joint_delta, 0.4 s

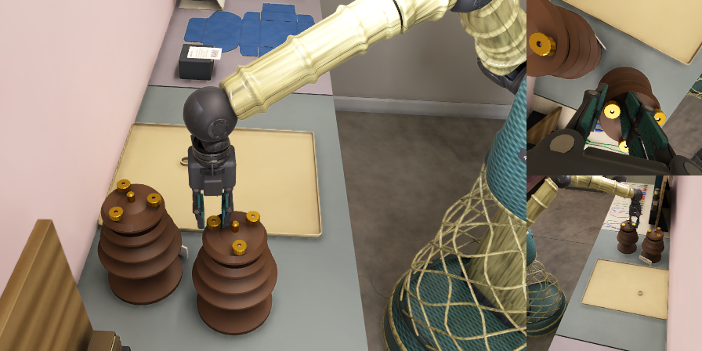R joints 131 -12 -12 67 18 -66 107, 932 -161 1064, 1 0 -100, -92 40 -1, 33. Torso joints 604. Base. Camera 1189 420 1765, -39 -62 -69, -87 49 5

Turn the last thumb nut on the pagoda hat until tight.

R492574617471352500039500 B500500500
